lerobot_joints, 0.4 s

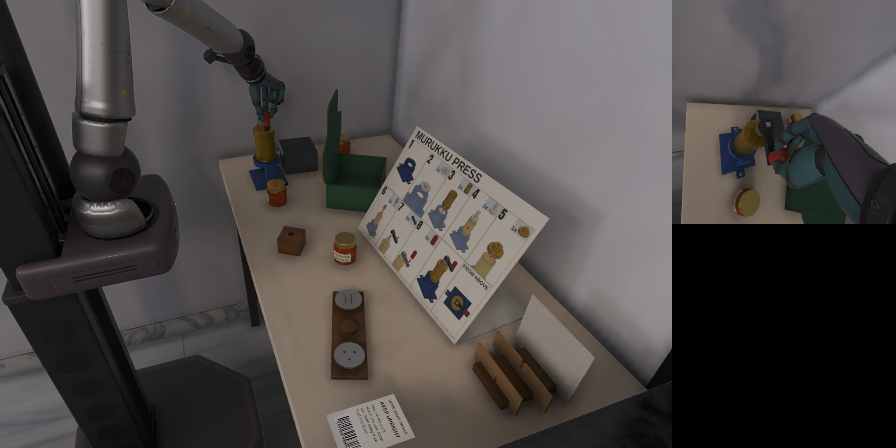R joints -32 17 9 109 9 18 -18, 420 341 236, 1 0 -100, 65 76 1, 10, tips 16 34 123, 25 59 124, 5 60 124, -10 43 56, -22 42 51. Torso joints 676. Base. Camera 213 -826 731, 27 76 -59, 94 -33 1
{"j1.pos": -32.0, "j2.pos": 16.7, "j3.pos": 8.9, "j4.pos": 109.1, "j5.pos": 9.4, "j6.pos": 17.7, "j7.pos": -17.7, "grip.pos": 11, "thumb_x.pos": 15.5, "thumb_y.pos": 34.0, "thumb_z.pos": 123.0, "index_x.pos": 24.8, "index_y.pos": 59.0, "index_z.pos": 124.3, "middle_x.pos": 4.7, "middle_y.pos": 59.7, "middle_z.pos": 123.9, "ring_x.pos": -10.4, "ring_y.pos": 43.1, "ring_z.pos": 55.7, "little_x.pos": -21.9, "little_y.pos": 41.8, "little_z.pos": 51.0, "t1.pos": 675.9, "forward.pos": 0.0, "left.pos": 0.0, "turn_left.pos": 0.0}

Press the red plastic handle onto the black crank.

{"j1.pos": -31.7, "j2.pos": 17.9, "j3.pos": 9.2, "j4.pos": 110.1, "j5.pos": 9.5, "j6.pos": 16.4, "j7.pos": -18.2, "grip.pos": 0, "thumb_x.pos": 20.0, "thumb_y.pos": 70.2, "thumb_z.pos": 104.9, "index_x.pos": 20.4, "index_y.pos": 41.6, "index_z.pos": 117.0, "middle_x.pos": 5.2, "middle_y.pos": 42.2, "middle_z.pos": 115.4, "ring_x.pos": -10.6, "ring_y.pos": 43.5, "ring_z.pos": 55.5, "little_x.pos": -21.5, "little_y.pos": 41.7, "little_z.pos": 51.0, "t1.pos": 675.2, "forward.pos": 0.1, "left.pos": 0.0, "turn_left.pos": 0.0}
